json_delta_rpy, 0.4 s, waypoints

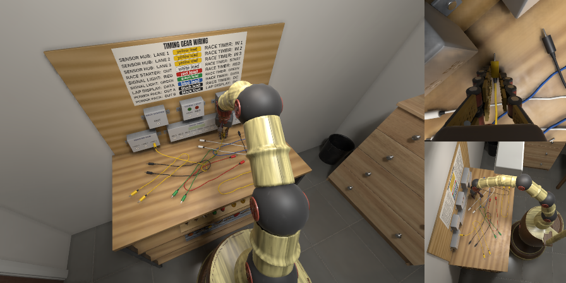R 700 -174 23, 15 -10 -98, -59 -80 -1, 13. Base. Head -22 48. Camera 52 161 777, 62 -25 -74, -37 -93 0

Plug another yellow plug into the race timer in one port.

{"arm": {"position": {"x": -12.4, "y": 9.9, "z": 41.6}, "rotation": {"roll": -0.1, "pitch": 0.1, "yaw": 1.5}, "grip": 0.00}, "base": {"forward": 0.1, "left": 0.0, "turn_left": 0.0}, "head": {"pan": 0.2, "tilt": 0.0}}
